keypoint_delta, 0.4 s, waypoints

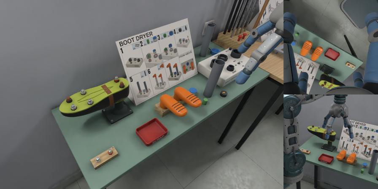R 310 264 356, 0 100 0, -92 0 -40, 160, tips 0 -93 158, 93 0 158, 0 93 158, -93 0 158. Base. Camera 677, 2 71 70, 100 -2 0

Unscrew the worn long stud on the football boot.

R500500500 B520500525
